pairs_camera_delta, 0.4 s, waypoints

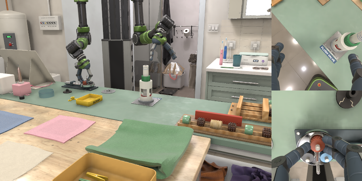R -347 -66 1666, 0 95 31, -94 -10 34, 22, tips 0 -20 145, 12 19 146, -12 19 147. L 160 -196 1445, 17 96 -21, -95 11 -28, 126, tips 0 75 145, 12 -74 147, -12 -74 147. Base. Camera 465, -2 -96 -28

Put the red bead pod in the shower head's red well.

R: position x=+0 y=+10 z=+3 rotation rx=+0.3 ry=+0.0 rz=+0.2 grip=-15 thumb thumb_x=+0 thumb_y=+7 thumb_z=-2 index index_x=+0 index_y=-5 index_z=-1 middle middle_x=+0 middle_y=-8 middle_z=-2 | L: position x=+0 y=+0 z=+0 | base forward=+0 left=+0 turn_left=+0.0
